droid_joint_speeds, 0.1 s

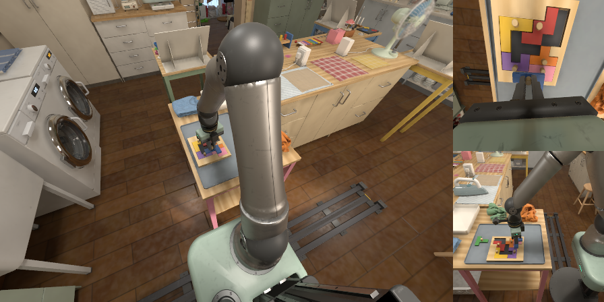R joints 7 23 5 119 -3 38 -10, 474 -15 80, 0 1 -100, 18 -98 -1, 12. Torso joints 460. Camera 1 119 683, 55 -25 -80, -41 -91 0

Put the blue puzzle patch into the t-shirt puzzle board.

[-0.23, 0.25, -0.44, -0.44, 0.31, 0.21, 1.42, 1.00, 0.000]
